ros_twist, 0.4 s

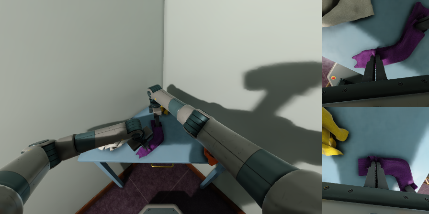R 657 24 823, -17 -4 -98, -97 -17 17, 3. L 494 87 822, 11 -13 -99, 66 -73 17, 4. Base. Head 0 49. Camera 135 2 1598, 66 0 -75, 0 -100 0

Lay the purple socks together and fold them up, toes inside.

right_twist: {linear: {x: -0.003, y: -0.002, z: 0.001}, angular: {x: 0.00, y: 0.00, z: 0.00}}
right_gripper: {position: 0.003}
left_twist: {linear: {x: -0.001, y: -0.003, z: 0.000}, angular: {x: 0.00, y: 0.00, z: 0.00}}
left_gripper: {position: 0.002}
cmd_vel: {linear: {x: 0.000, y: 0.000}, angular: {z: 0.000}}
head: {pan: 0.00, tilt: 0.00}
